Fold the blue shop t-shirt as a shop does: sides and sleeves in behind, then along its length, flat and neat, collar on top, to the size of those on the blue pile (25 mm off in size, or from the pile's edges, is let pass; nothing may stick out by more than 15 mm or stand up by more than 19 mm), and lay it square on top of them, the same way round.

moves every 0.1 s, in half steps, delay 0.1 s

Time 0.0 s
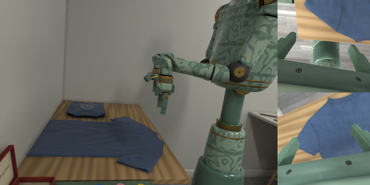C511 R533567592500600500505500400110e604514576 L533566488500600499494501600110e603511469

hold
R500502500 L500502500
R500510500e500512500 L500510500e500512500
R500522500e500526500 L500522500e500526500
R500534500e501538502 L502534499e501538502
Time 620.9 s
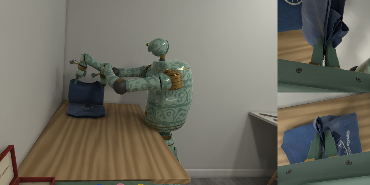C511 R384576652461591516481475595008e454552691 L433576662476569568487428568006e480557563

hold
R502508492503500501500 L503508494
R504518484505500501500 L504518484
R505526476507500500500 L505524476
R506528474507500500500 L504528475
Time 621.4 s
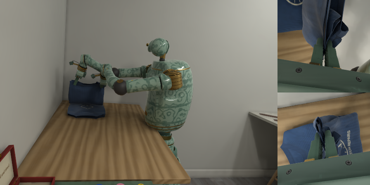C511 R384578651461590518481473595008e454553690 L433578660476569568487428568006e480558561

R507532473508500502500 L506534474
R506536471510500501500 L506536471
R507540468512500500500 L508540470501502497500
R506540466510500501500 L507542468
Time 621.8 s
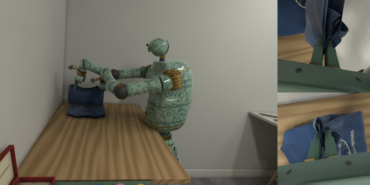C511 R385585645461589524482467593008e454556684 L434585655476569568487428568006e482563556

R507542468510500501500 L505544469
R506544471511500503500 L505544469
R505546472511500503500 L503544470
R505544472512500500500 L505544472
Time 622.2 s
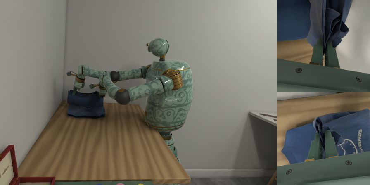C511 R387595638460586531482460590008e455559676 L435595648477569568487428568006e486570550

R505542476510500501500 L505546476
R504542479510500501500 L504544479
R504542484510500501500 L504540484
R504536484508500502500 L503536485499500498500
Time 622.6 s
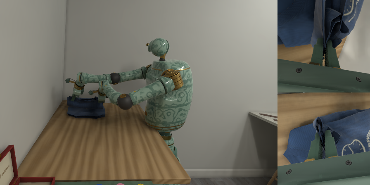C511 R387605633460584538483453586008e458561666 L436605642477569569487428568006e490575546

R504532486505500501500 L502532487
R503526489505500501500 L504528491
R501514495 L503516494
hold
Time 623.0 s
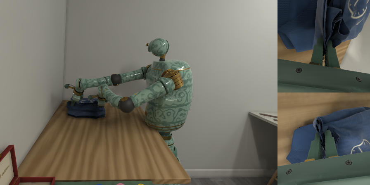C511 R388612630459581542483448584008e460562659 L436612640478570568486428569006e492579545

hold
hold
hold
hold
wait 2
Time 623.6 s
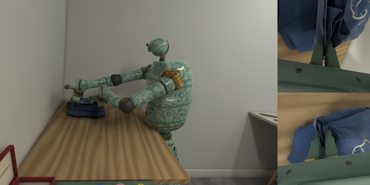C511 R388613630459581542483448584008e461562658 L436613639478570568486429569006e493579545

R502506499 L503504501
R503512498 L504512500
R505518497 L505518497502502499500
R505518497 L505518497
R505518497 L505516497
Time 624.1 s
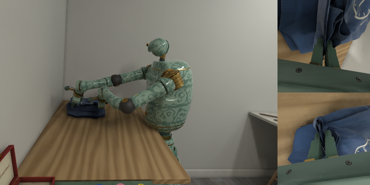C511 R388615629459581542483448584008e461563657 L437615639478569569486428568006e493581545

R503516498 L506514499
L503508498
R502502499 L502502499
hold
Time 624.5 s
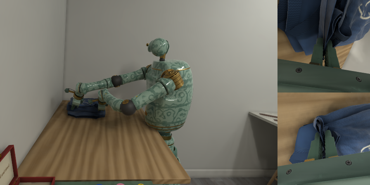C511 R389618629459581543483448584008e462564656 L438618639479569569486428568006e495582544

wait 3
R501500502
hold
R500500500
R500500500
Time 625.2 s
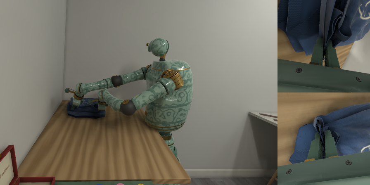C511 R389619629459581542483448584008e462564656 L438618638479569569486428568006e495582544

hold
hold
R500500500499500498508 L501500502500500500510
R500498500 L501498502
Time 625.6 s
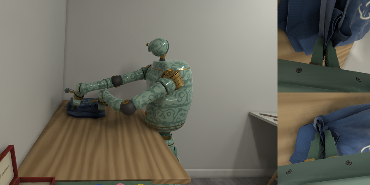C511 R389619629459581542483448584010e462564656 L438618638479569569486428568007e495582544

R500494500500502500510 L502496499498500501510
R502492496 L502492496
R504490491 L502490492
R504486484 L504486484
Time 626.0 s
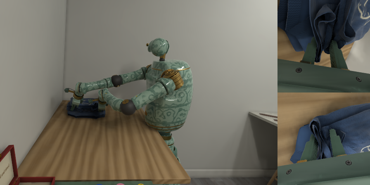C511 R389618628460581543484448584026e462563655 L438618638478570568487429569026e495582544

R505482476 L505482476
R507476468 L507478468
R509470467499500498497 L508472465498500501497
R508462470489500497496 L506462471490500499500
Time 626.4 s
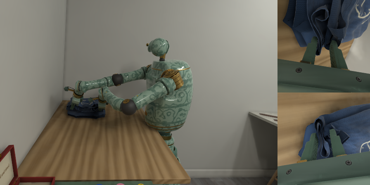C511 R390614623460581543484448584026e464560649 L439614632478570568487429569026e495580539

R505456476477500497490 L505456476479500496490
R500456493472500495494 L502454492471500494493
R498456508474500494494 L500456507471500494494
R497460523474500494500 L499462522474500494500
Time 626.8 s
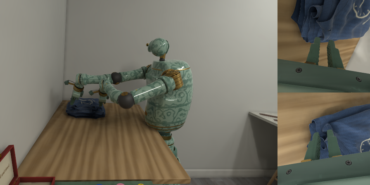C511 R391606619462587531482460590016e461558655 L440605628480578559485438577016e491570537

R497470530476500495500e479504572 L497470530476500495500
R497482523 L497482523485500497500
L500492507
R501498497500500500500
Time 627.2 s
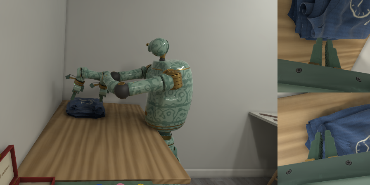C511 R390599624465592517481475595007e457558668 L439599634482588545483453586008e484559546

hold
R500496504500500500540 L502496503500500500540
R501484509498500501540 L504486507500500500540
R498468513494500501540 L505472509498500501540
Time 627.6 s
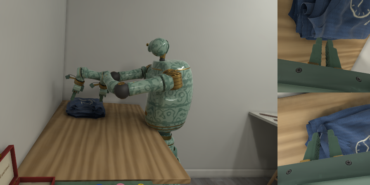C511 R390599624465592517481475595034e457558668 L439598633483588545483452586026e483559546

R496454521492500502540 L506458515497500502540
R495446528493498504540 L507452519496500500540
R494444534493498504520 L509448523494500501521
R492444537490500503500 L509446527494500501500
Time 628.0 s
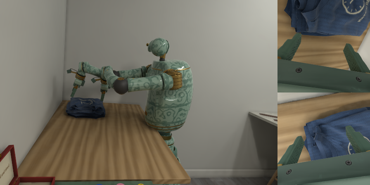C511 R389589628463592512481480596099e455557674 L440590637482589543483455587100e481553548

R490446543490500503500 L508446530494500501500
R490450547490498503500 L507448533496500500500
R491456549490498503500 L507454535496498500500
R490462547493500504500 L507458533496498500500
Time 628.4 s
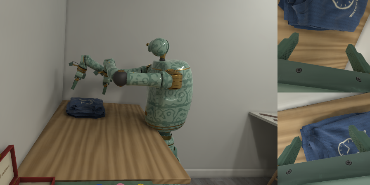C511 R386578638460592505480486597100e454554684 L441578643481590539483458589100e479543555

R490468543495500503500 L505464529496500500500
R492474535495500503500 L504470523
R498484520 L504482514498500501500
hold
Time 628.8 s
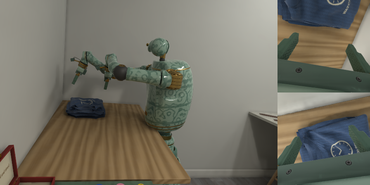C511 R384571646458591501481490598100e454553692 L442571649481591536482461590100e478536563

hold
hold
B500501500
B500509504
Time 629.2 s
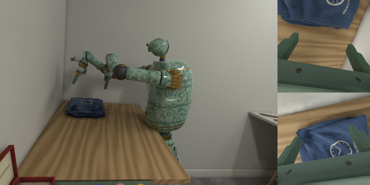C511 R384571647458591501481490598100e454553693 L442571649481591536482461590100e478535563

B499522509
B499532513
R504496491 B499531512
B499519508
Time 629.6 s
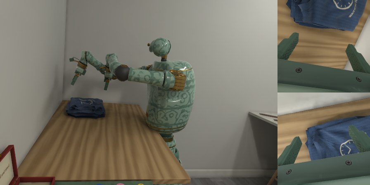C511 R387571632458591500478490597100e454553682 L444571636480591535480461590100e481535554

hold
hold
hold
hold
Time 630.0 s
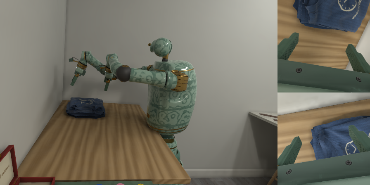C511 R387571628458591499477490597100e455553676 L445571633479591535479461590100e484535548

hold
hold
hold
hold
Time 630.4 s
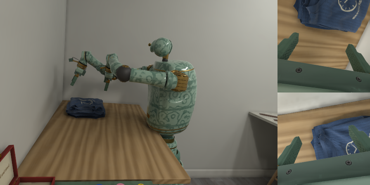C511 R387571628458591499477490597100e455553676 L445571633479591535479461590100e484535548

hold
R504510495504500500460 L501510497503500501460
R507522492509502499460 L500524496505502501460
R506532487512502500468 L497534495509502499470
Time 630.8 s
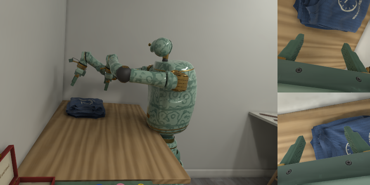C511 R388573627458591501477488597067e455553676 L445573632479591536480460589065e484536547

R508536486513502499500 L496538493509502499500
R510542485513502499500 L498542492510502501500
R509544483515502498500 L498546492512502500500
R507550484518502499500 L495552491512502500500
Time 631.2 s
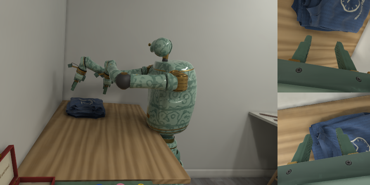C511 R389581624459590511479479595050e455556672 L444582631480588543481453586050e484544543

R507552484518502499500 L491554492513502502500
R505556485518504499500 L491556492513502502500
R502556487518504499500 L491556492514502501500
R499556491518502499500 L488554495514500501500
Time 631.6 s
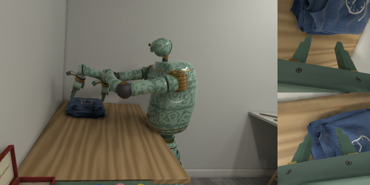C511 R390593621460589524481466592050e457559664 L442594629480583551483445582050e487557539

R498554497516502500500 L487552501513502502500
R498550504516502500500 L489550509512502500500
R497546511516502500500 L492546514512502500500
R496542514516502500500 L496538521510502501500
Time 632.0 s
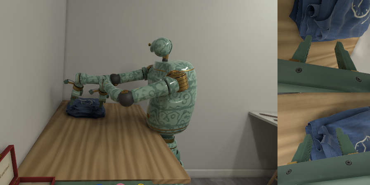C511 R389605621462585536482455587050e459561656 L439605630481578559484438577050e491568538

R497538518514502501500 L495532524510500501500
R498530517512502500500 L496528525508500502500
R500524516509502499500 L499522522507500500500
R501514509 L501510513
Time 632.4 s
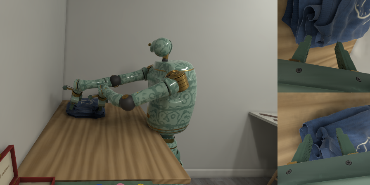C511 R388613624462581545483446583050e460563651 L438613635481574565486433573050e493574541

hold
hold
hold
R499502510 L498504508
R495508519 L497506518501502502500
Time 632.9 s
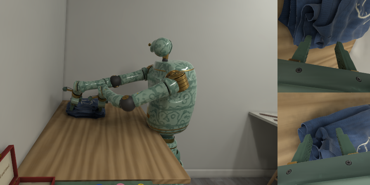C511 R388614625462580546484445582050e461563650 L438613636481573566485432572050e494576543

R494508522 L496506525
R496504521502500499500 L496502525
R497500518 L498500520
R497498518500500500486 L497498518498500501486
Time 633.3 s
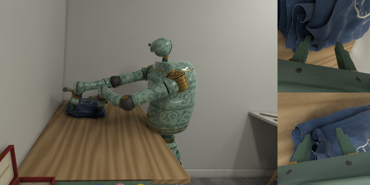C511 R387616629463580546484445582050e460564653 L437615640481573566486431571050e493576548

R500498512 L498498513
R501500506 L500500507
hold
R500498500
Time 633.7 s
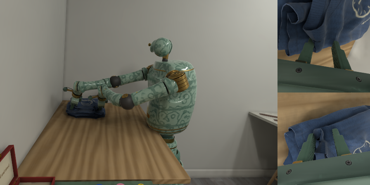C511 R387616632463580546483445582036e460565656 L436615643481573565486432572036e492575551

R500498500500500500484 L503498501500500500484
hold
hold
R502498499500500500480 L500498500500500500480
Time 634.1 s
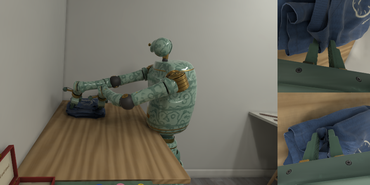C511 R386616632463580546483445582020e460565655 L437615643481573565486432572020e492575551

hold
hold
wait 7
R501496497 L501498495
R502494492 L503496489
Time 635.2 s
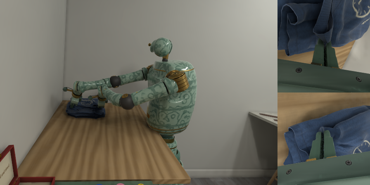C511 R387616631463580546483445582004e460565655 L436615643481573565486432572003e492575551

R504492486 L504494484
R504490484 L506492483
R503490482 L506492483
R503492482 L505494481
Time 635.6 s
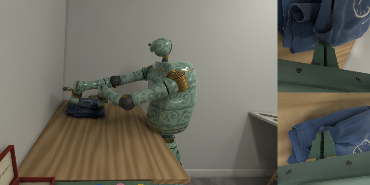C511 R387615629463580546483445582004e460564653 L437614640481573565486432572003e493575547

R504494479 L506496478502498499500
R506494478 L506496478
R504496479501500502500 L506498478
R502498480 L507500480
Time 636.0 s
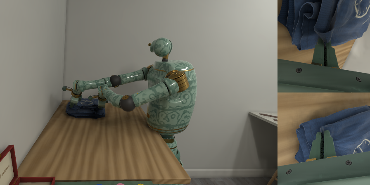C511 R388614625463581546483445582004e461563649 L438613636480573566485432571003e494576542

R502502480 L507502480
R503502482498500501500 L505502481
R503502485 L504502484
R502502487 L505502488
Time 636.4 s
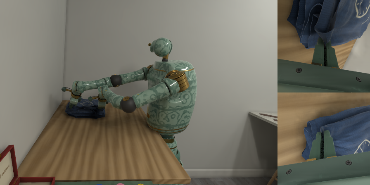C511 R388614621463580547484445582004e462561643 L439613631480573566485431571003e495577538

L503500494
hold
hold
hold
